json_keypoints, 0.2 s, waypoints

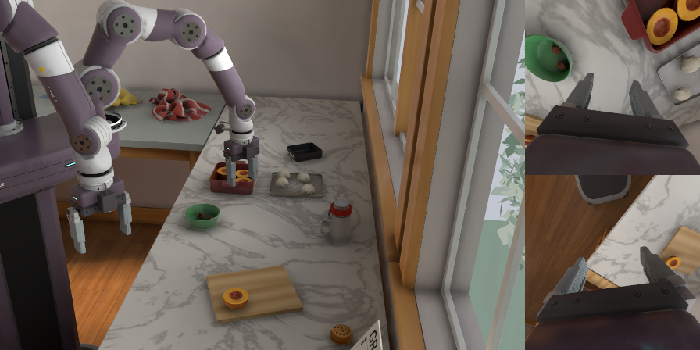R 349 22 219, 0 0 -100, 0 100 0, 94. L 172 567 108, -1 2 -100, 10 99 1, 65. Base. Camera 1293 -438 854, -64 63 -44, 69 72 1
{"right": {"points": [349.5, 22.6, 339.4, 349.2, -34.8, 219.6, 349.2, 79.2, 219.2]}, "left": {"points": [173.0, 564.7, 228.0, 176.4, 609.0, 108.7, 167.7, 524.1, 107.4]}, "base": [0.0, 0.0, 0.000]}

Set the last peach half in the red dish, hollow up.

{"right": {"points": [349.3, 22.4, 339.7, 349.1, -35.0, 219.8, 349.1, 79.0, 219.5]}, "left": {"points": [213.5, 527.0, 230.1, 217.7, 570.4, 110.5, 208.9, 485.5, 109.8]}}
